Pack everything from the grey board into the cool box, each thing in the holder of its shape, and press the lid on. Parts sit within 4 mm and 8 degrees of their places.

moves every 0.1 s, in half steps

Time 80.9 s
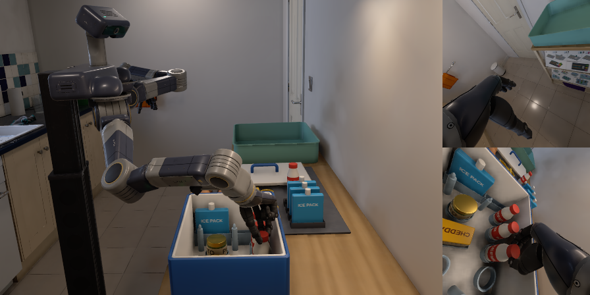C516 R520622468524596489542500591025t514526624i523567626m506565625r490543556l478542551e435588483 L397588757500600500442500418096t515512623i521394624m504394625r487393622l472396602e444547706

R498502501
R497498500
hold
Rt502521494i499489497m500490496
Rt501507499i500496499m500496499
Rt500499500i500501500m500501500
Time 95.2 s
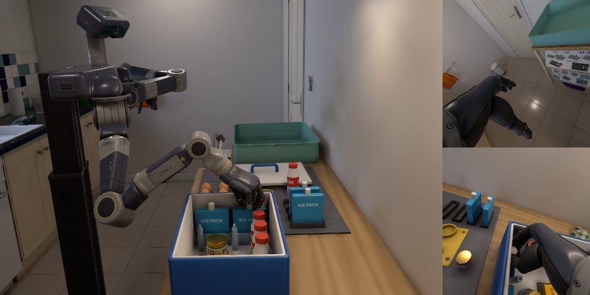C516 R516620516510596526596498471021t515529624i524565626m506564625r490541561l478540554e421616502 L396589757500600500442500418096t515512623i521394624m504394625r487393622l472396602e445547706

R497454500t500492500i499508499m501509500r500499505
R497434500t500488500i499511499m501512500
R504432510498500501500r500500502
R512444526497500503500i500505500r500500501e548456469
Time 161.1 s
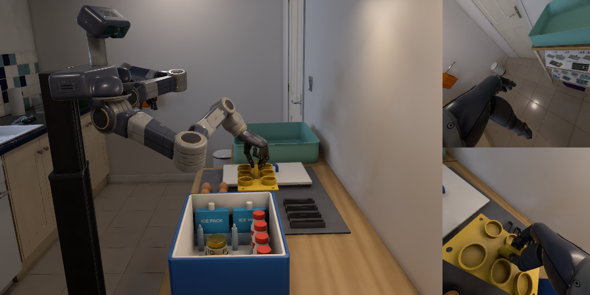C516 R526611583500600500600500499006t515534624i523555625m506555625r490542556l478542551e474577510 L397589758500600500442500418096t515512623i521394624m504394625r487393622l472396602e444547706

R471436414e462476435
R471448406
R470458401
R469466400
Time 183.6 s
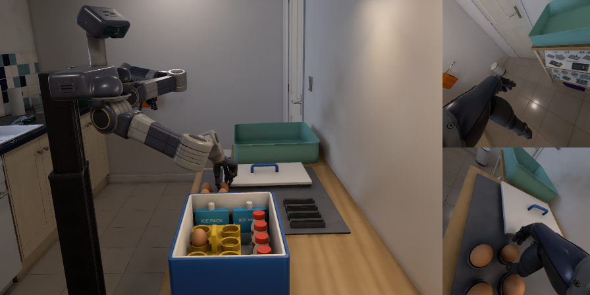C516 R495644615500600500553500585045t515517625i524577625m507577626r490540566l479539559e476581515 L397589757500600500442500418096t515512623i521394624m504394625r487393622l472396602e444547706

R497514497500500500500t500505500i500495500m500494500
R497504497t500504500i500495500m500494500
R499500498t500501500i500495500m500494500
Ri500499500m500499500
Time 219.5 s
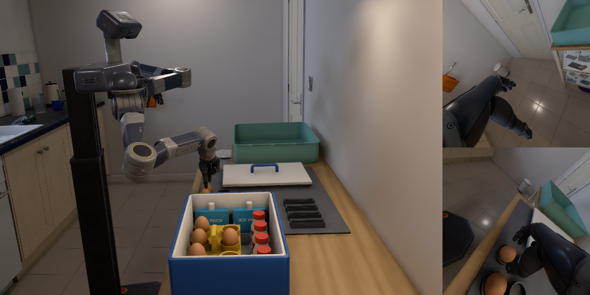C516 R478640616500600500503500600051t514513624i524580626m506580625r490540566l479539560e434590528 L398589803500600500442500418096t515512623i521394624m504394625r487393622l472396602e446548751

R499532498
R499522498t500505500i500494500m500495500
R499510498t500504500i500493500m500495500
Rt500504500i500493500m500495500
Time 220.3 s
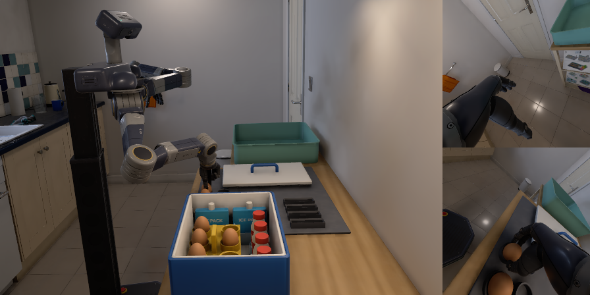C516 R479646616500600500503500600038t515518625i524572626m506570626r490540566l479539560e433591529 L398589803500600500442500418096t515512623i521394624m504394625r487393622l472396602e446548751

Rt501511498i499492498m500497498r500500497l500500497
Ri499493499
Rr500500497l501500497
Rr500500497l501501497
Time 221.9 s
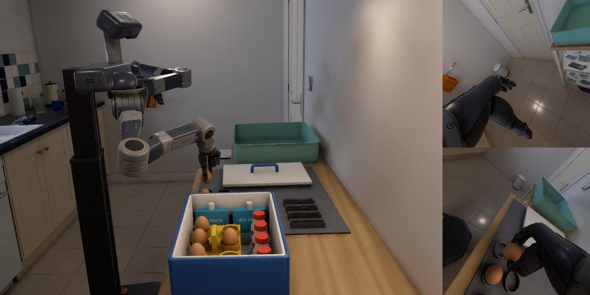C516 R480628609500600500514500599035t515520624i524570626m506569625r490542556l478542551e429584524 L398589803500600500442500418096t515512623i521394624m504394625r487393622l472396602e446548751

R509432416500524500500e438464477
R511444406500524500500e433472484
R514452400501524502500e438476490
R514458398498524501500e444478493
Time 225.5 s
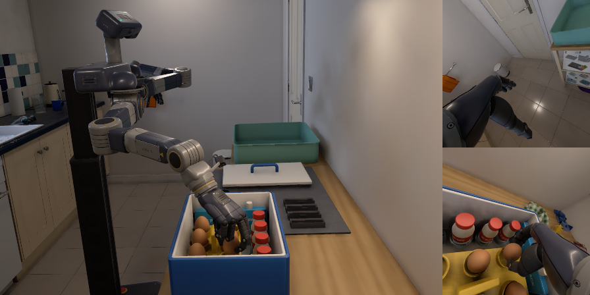C516 R501622459501600500579500439035t514520624i524570625m506569625r490543556l478542551e416566518 L398588802500600500442500418096t515512623i521394624m504394625r487393622l472396602e446548751

R497504500498508501500e500492500
hold
R498498501
hold
hold
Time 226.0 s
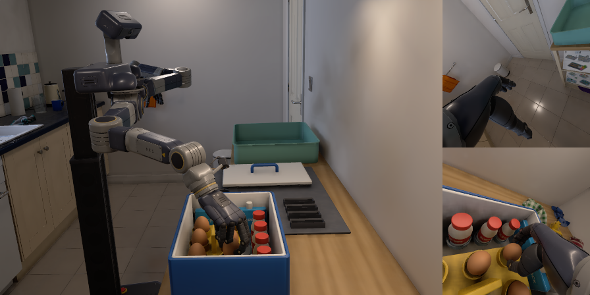C516 R501623459500600500577500436035t514520624i524570625m506569625r490543556l478542551e416565518 L398588802500600500442500418096t515512623i521394624m504394625r487393622l472396602e446548751

hold
R497498503
R497496505
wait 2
R497498500
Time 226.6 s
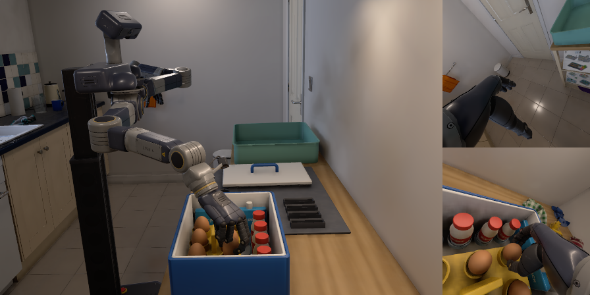C516 R501623459500600500577500436035t514520624i524570625m506569625r490543556l478542551e416565518 L398588802500600500442500418096t515512623i521394624m504394625r487393622l472396602e446548751

hold
R496502501502500499500
R493508501
R492512499
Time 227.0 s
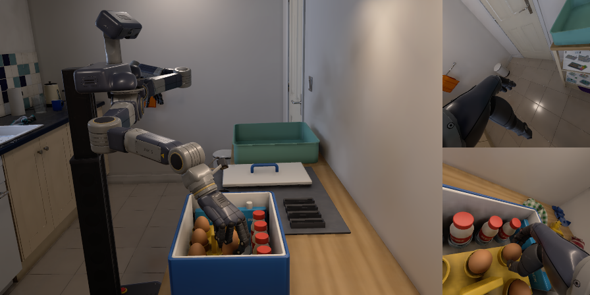C516 R501624459500600500577500436035t514520624i524570625m506569625r490543556l478542551e415565518 L398588802500600500442500418096t515512623i521394624m504394625r487393622l472396602e446548751

R494512500
R497508500
R497504500
hold
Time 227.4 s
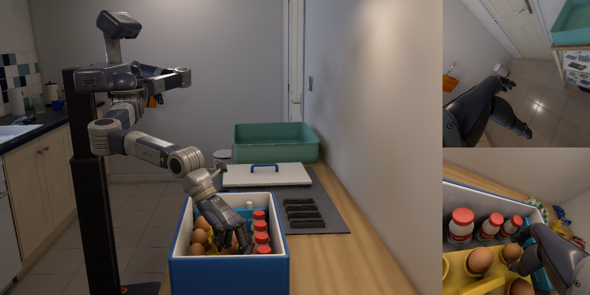C516 R500626459500600500577500436035t514520624i524570625m506569625r490543556l478542551e415567518 L398588802500600500442500418096t515512623i521394624m504394625r487393622l472396602e446548751

hold
Rt501510498i500494499m500497499
R498498501t500503500i500498500m500499500
Rt500499500i500501500m500501500
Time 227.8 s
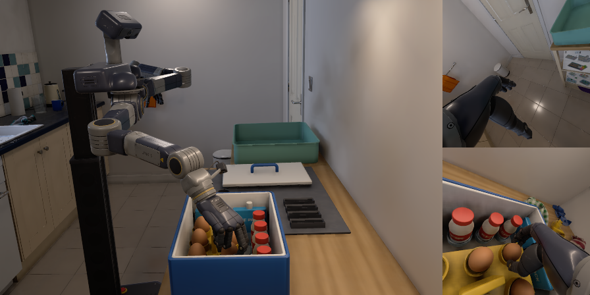C516 R500626459500600500577500436036t514519624i524571626m506569625r490543556l478542551e415567518 L398588802500600500442500418096t515512623i521394624m504394625r487393622l472396602e446548751

Rt500498500i499502500m500502500
Rt500497500i500503500m500504500
Rt500496500i500504500m500505500
Ri500505500m500506500r500500503l500498504
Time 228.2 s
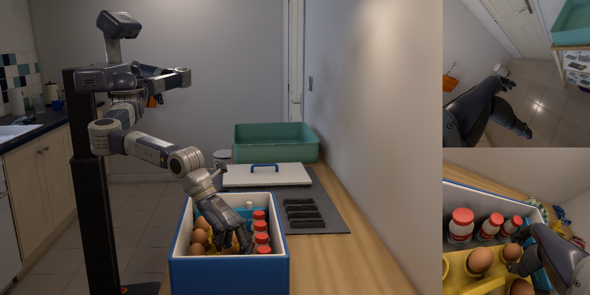C516 R500626459500600500577500436044t514516624i524575626m506574625r490543556l478542551e415567518 L398588803500600500442500418096t515512623i521394624m504394625r487393622l472396602e446548751

Rt501499500r500499504l500499503
Rt501501500r500498507l501498506
Rr500499504
R497496500r500501504l500500503
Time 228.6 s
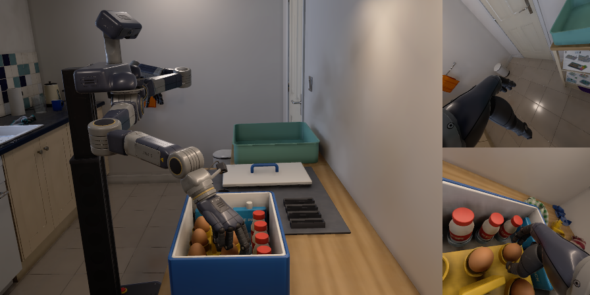C516 R500626459500600500577500436047t515516624i524578626m506577625r490541562l479540556e415567518 L398588803500600500442500418096t515512623i521394624m504394625r487393622l472396602e446548751

R497482500r500500502l500500502
R498464501500498500500t500498500i500502500m500503500r500500502
R498446507500488500500
R498434513500474500500r500499501l501500501
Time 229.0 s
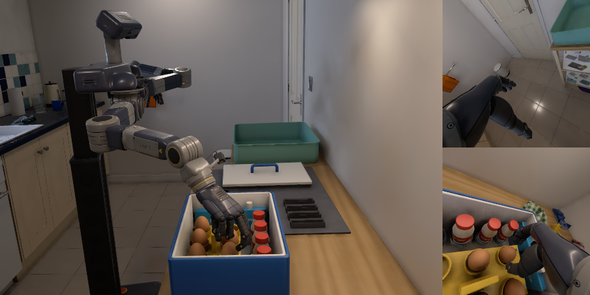C516 R500617460500600500581500441050t515514624i524579626m506580625r490541565l478539558e415564518 L398588802500600500442500418096t515512623i521394624m504394625r487393622l472396602e446548751

R500432524500466500500r500499501e492476499
R502438536500464500500e493478498
R504446550500464500500r500500501e490482498
R502454564500464500500e483488499
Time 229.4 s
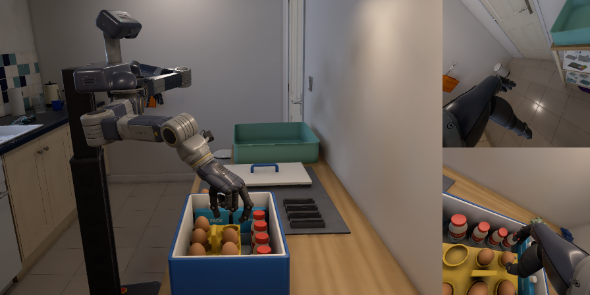C516 R501605468500600500594500465051t515514624i524579626m506580625r490540566l479540559e412560518 L398588802500600500442500418096t515512623i521394624m504394625r487393622l472396602e446548751

R503464580500462500500e479496500
R502474591502464499500e476496500
R500482598503466500500
R498490605501466502500
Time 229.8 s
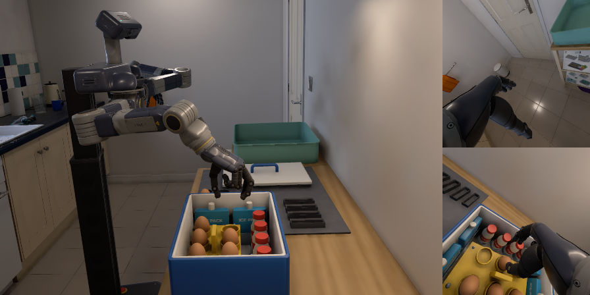C516 R502600488500600500600500492051t515514624i524579626m506580625r490540566l479540559e406559518 L398589803500600500442500418096t515512623i521394624m504394625r487393622l472396602e446548751

R498498608500468500500e474510504
R495504607502472499500e479506503
R492506607503470500500e481506503
R489510607503468500500e489510502
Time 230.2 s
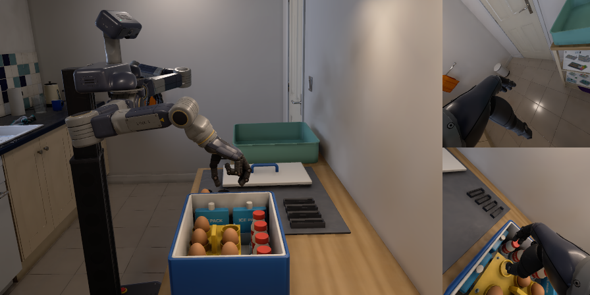C516 R501601512500600500599500515051t515514624i524579626m506580625r490540566l479540559e401561519 L398589803500600500442500418096t515512623i521394624m504394625r487393622l472396602e446548751

R488510605500468500500
R485510605500468500500
R483508605501466502500
R480508605503466500500
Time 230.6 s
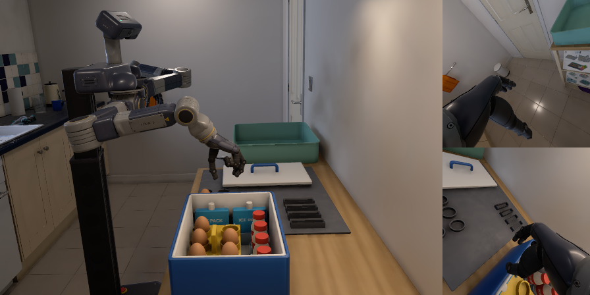C516 R498603535500600500592501539051t515514624i524579626m506580625r490540566l479540559e400564519 L398589803500600500442500418096t515512623i521394624m504394625r487393622l472396602e446548751

R480510605502466499500e504514502
R476510603500468500500e508508501
R473510603501470502500e509504498
R471512601501470502500e517508498
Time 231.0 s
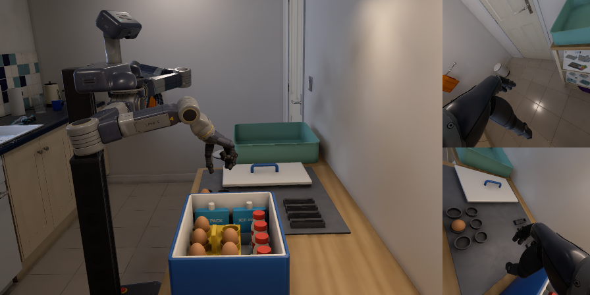C516 R494605555500600500582500558051t515514624i524579626m506580625r490540566l479540559e401566519 L398589803500600500442500418096t515512623i521394624m504394625r487393622l472396602e446548751

R470514600502470499500e518510500
R467520600502470499500e517512498
R465526597501468502500e527516498
R464532592500466500500e535522501
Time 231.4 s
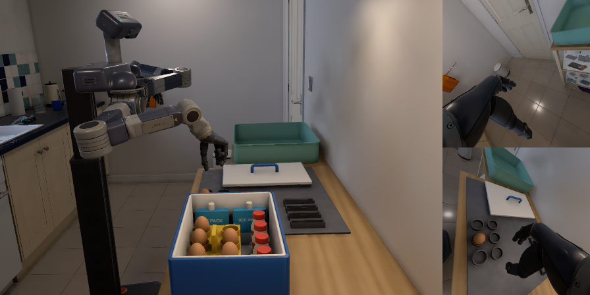C516 R487610580500600500564500577051t515514624i524579626m506580625r490540566l479540559e406569519 L398589803500600500442500418096t515512623i521394624m504394625r487393622l472396602e446548751

R466540583500464500500e535524501
R468546573502464499500e535524504
R473552560503464500500e535534507
R477558549501464502500e536536508
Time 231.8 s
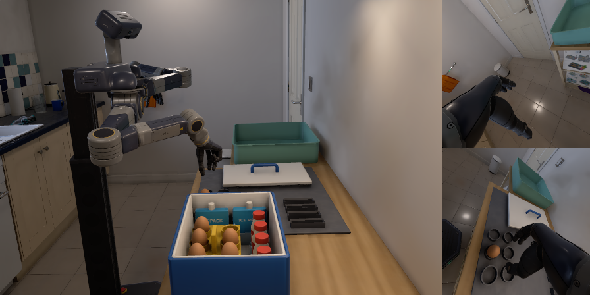C516 R481621595500600500540500592051t515514624i524579626m506580625r490540566l479540559e413575520 L398589803500600500442500418096t515512623i521394624m504394625r487393622l472396602e446548751

R483564533500464500500e532534509
R487564522500466500500e525532510
R494550511500476500500e518526508
R497534503502484499500e511516506
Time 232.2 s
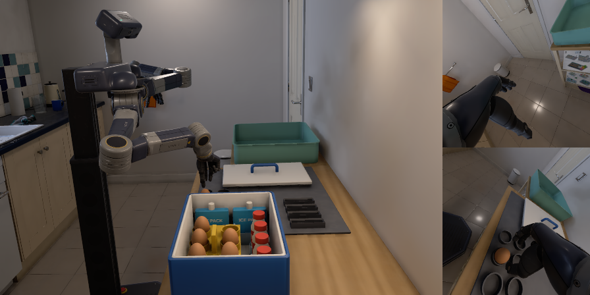C516 R479634599500600500519500598051t515514624i524579626m506580625r490540566l479540559e419581522 L398589803500600500442500418096t515512623i521394624m504394625r487393622l472396602e446548751

R497516500e503508503
R497504500500498500500
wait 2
R499498498
hold
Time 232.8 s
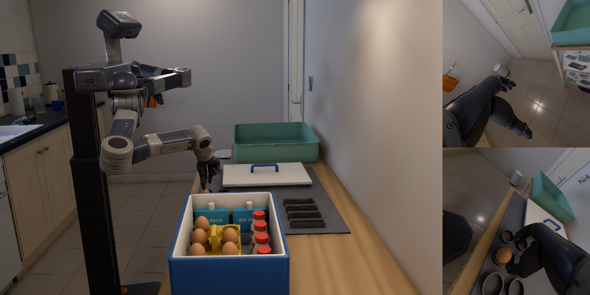C516 R479635599500600500517500598051t515514624i524579626m506580625r490540566l479540559e420582522 L398589803500600500442500418096t515512623i521394624m504394625r487393622l472396602e446548751

R497498497
R499498496
hold
hold
hold
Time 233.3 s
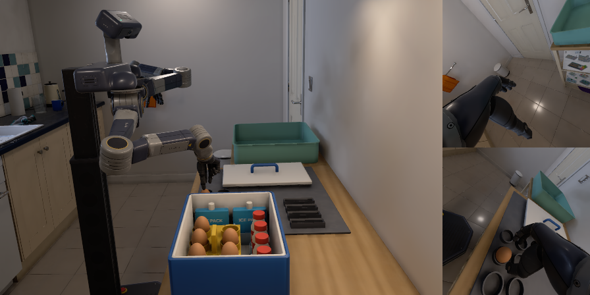C516 R479635599500600500517500598051t515514624i524579626m506580625r490540566l479540559e420582522 L398589803500600500442500418096t515512623i521394624m504394625r487393622l472396602e446548751

R496512498
R494524500500498497500
R494536500
R497540500500500500500t500504500i500495500m500496500
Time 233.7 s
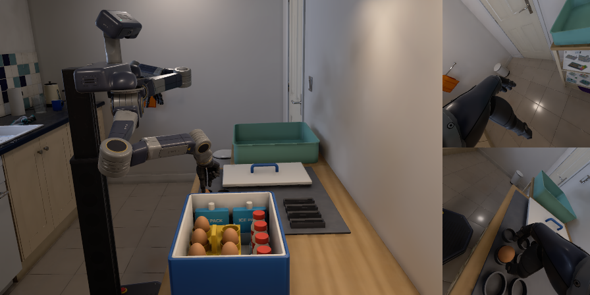C516 R478638599501600500517500599051t515514624i524579626m506580625r490540566l479540559e418585523 L398589803500600500442500418096t515512623i521394624m504394625r487393622l472396602e446548751

R497536500t500505500
R497530500t500505500i500494500m500496500
R499516498t500504500i500494499m500496500
Rt500504500i500494500m500496500
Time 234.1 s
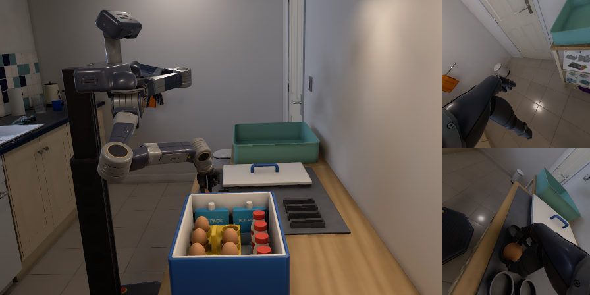C516 R478646599500600500517500599040t515519624i524573626m506575625r490540566l479540559e418588524 L398589803500600500442500418096t515512623i521394624m504394625r487393622l472396602e446548751

Rt500499500i500497500m500496500
Ri499500500m501496500
Rm501496501
Rm500496501
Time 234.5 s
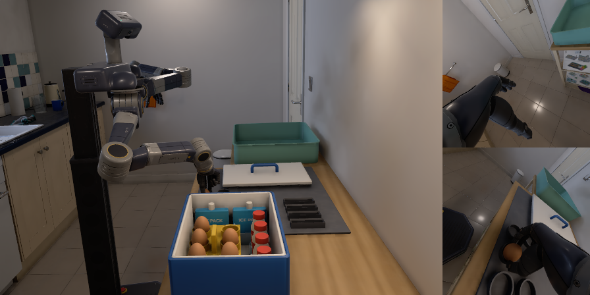C516 R478646599500600500517500599039t515518624i523572626m507571625r490540566l479540559e418588524 L398589803500600500442500418096t515512623i521394624m504394625r487393622l472396602e446548751

Rt500502500i500498500m499500500
Rt500507499i500496499m500498498r500500499
Rt501508499r500500497l500500497
Rt500506499m500498499
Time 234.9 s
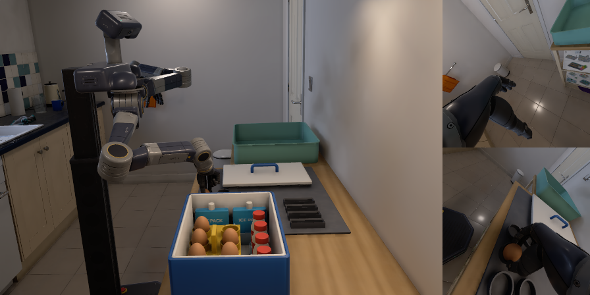C516 R478646599500600500517500599036t515519624i523571625m506570625r490540565l479540559e418588524 L398589803500600500442500418096t515512623i521394624m504394625r487393622l472396602e446548751

R497502500t501507499r500500497
Rt501508499i500496500m500497500r500500497l501501498
Rl501501498
Rt501509499i499495499m500496499r500500497l501501498
